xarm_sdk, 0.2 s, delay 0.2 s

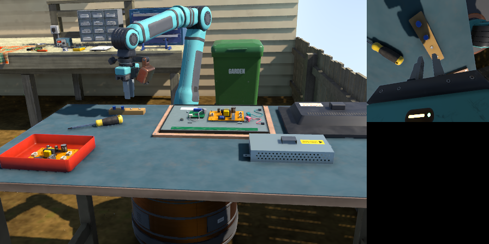R 374 -155 934, 0 -1 -100, -96 27 0, 22. Base. Camera 1706 240 1296, -93 -12 -33, -12 99 -4
arm.set_servo_cartesian([373.6, -155.0, 934.3, -179.9, -0.5, -105.7])
arm.set_gripper_position(171)
base.move(0.0, 0.0, 0.0)

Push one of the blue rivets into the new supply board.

arm.set_servo_cartesian([359.1, -230.4, 912.0, -180.1, -1.7, -91.3])
base.move(-0.2, 0.0, 0.0)
